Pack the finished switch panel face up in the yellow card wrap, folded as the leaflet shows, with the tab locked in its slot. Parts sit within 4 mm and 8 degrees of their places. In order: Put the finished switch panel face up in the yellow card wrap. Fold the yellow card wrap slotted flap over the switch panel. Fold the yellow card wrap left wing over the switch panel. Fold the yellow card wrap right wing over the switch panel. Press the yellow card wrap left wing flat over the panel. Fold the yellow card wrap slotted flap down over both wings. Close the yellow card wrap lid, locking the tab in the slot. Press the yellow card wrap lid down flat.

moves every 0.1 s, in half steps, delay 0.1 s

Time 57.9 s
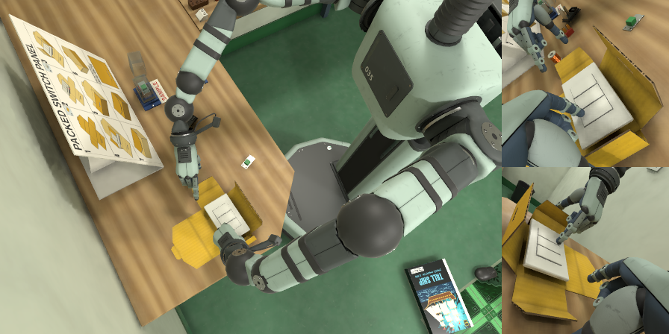C568 R476722326514596474500474403060t513490603i513589604m505537562r491534555e502646410 L503724290525597503567485427059t512511603i513414605m505463563r492466556e551623277

R492508498492536490500e499522526 L512522494
R492510498490534490500e501520522
R492518496488534492500
R494524496490534494500
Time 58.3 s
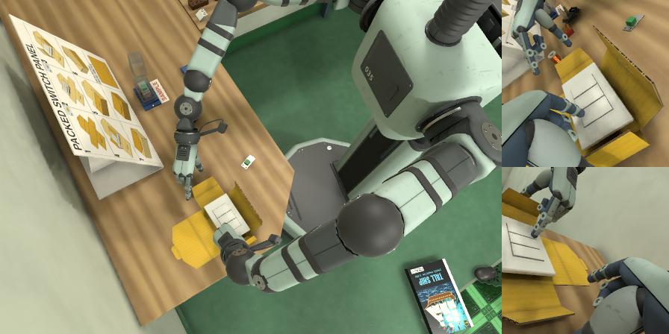C568 R475724325514592464472469409061t513490603i513589604m505537562r491534555e502650416 L503724290525597503567485427059t512511603i513414605m505463563r492466556e551623277

R500520492494530498500
R504510488498522500500
R507504486498520498500
R505500486498524496500
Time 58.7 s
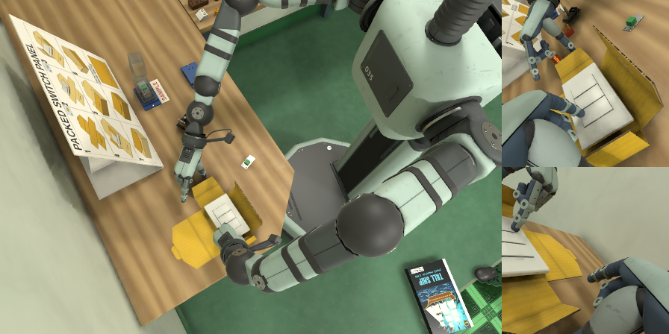C568 R475727323508590458452466419061t513490603i513589604m505537562r491534555e502654418 L503724290525597503567485427059t512511603i513415605m505463563r492466556e551623277

R502490490498530492500
R500478492498536488500
R500470492497542486500
R502466488497546486500e500496500
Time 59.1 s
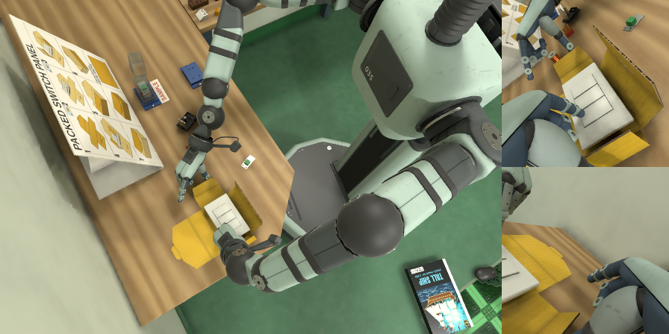C568 R475723321504589455430470436061t513490603i513589604m505537562r491534555e502653419 L503724290525597503567485427059t512511603i513415605m505463563r492466556e551623277

R507468484497548486500e500500492
R513474482495548486500e499498478
R519482481496546492500e501508466
R521488481500544498500t501499500
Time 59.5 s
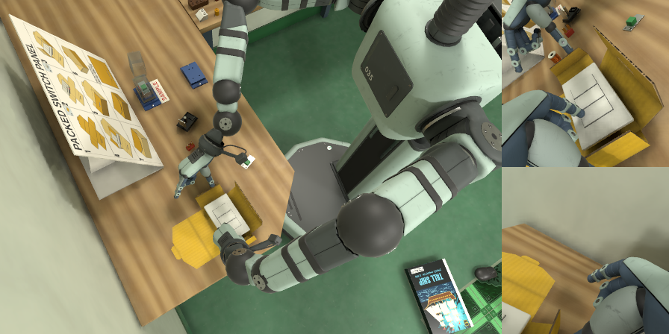C568 R477717318495587451409476466061t512490603i513589604m505537562r491534555e502653415 L503724290525597503567485427059t512511603i513415605m505463563r492466556e551623277

R521496481502534500500 Li500511502
R519502481500522500500
R517508481500512500500
R513514482 L512522494
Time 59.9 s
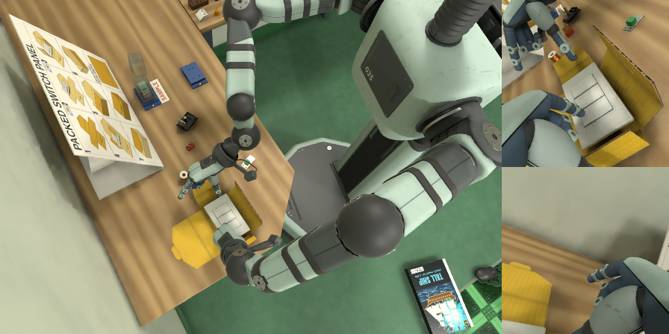C568 R481717314486587453404476483062t513489603i513589604m505537562r491534555e504658407 L503724290525597503567485427059t512511603i513414605m505463563r492466556e551623277

R509510486t500501500
R506508492
hold
R498502504 Li499511502
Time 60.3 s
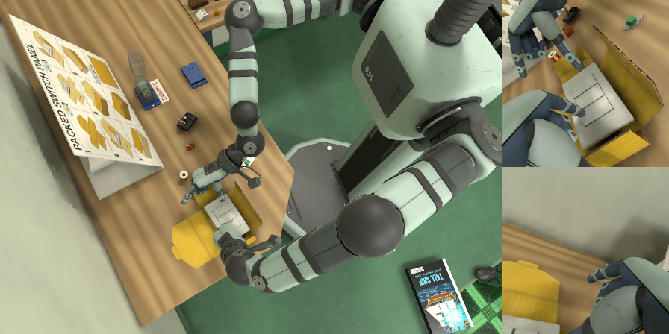C568 R482719312486587453404476484061t513489603i513589604m505537562r491534555e505659405 L503724290525597503567485427059t512511603i513414605m505463563r492466556e551623277

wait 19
Li498511502
hold
hold
hold
hold
hold
hold
Li499511502
hold
hold
hold
hold
hold
hold
hold
hold
hold
Li500511502
hold
hold
hold
hold
